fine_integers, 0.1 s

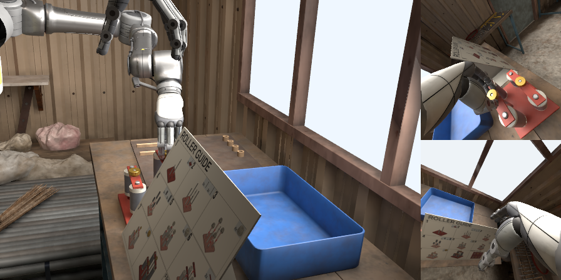R 595 -373 470, 0 0 -100, 100 -7 0, 104, tips 9 -10 133, 25 112 135, 7 113 135, -11 113 131. L 599 -47 164, 1 1 -100, -18 98 0, 22, tips 15 -31 134, 25 -70 135, 6 -70 134, -11 -46 61. Base. Camera 715 -1088 569, 0 94 -33, 100 1 4
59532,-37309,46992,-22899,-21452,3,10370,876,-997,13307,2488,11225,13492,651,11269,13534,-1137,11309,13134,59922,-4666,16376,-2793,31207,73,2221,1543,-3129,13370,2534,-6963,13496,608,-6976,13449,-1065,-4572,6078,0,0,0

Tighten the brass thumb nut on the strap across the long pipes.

59598,-37280,46974,-22895,-21454,15,10370,877,-993,13308,2491,11221,13493,655,11266,13535,-1140,11305,13136,60117,-4694,16446,2993,31253,15,748,1439,-4212,13076,2480,-6504,13355,615,-6627,13336,-1160,-4616,6050,5,5,-3
